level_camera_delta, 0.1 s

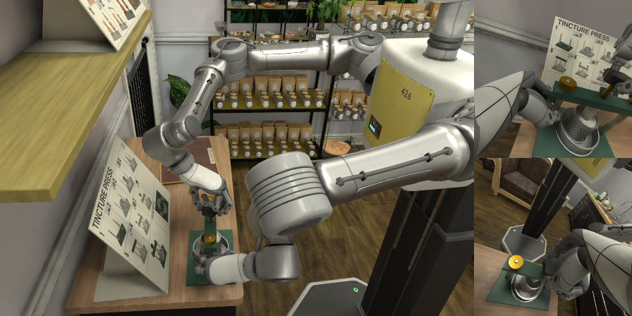R -58 645 721, -1 100 2, 99 1 -16, 39, tips 14 23 134, 26 77 136, 7 79 135, -11 44 68. L -52 756 639, -31 64 70, 92 0 40, 8, tips 16 -37 133, 26 -61 136, 7 -62 135, -11 -46 60. Base. Camera 1600, 1 56 83, 100 -2 0

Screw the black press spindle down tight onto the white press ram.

R499500500499556500485t500511498i499493498m500493498r500500497 L500500500500500500492t494488496i498508497m500506498r500501500
